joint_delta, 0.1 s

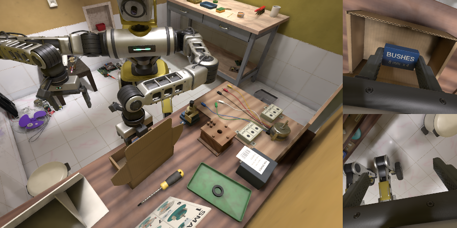R joints 124 74 -105 128 -72 98 -126, 320 -285 154, 0 0 -100, 0 -100 0, 110. L joints 96 2 -90 67 -85 91 -79, 489 -46 101, 2 -3 -100, -59 81 -4, 54. Torso joints 218. Base. Camera 867 8 647, -67 12 -73, 15 99 2

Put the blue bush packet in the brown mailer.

L457478472472477470492498 B500500500
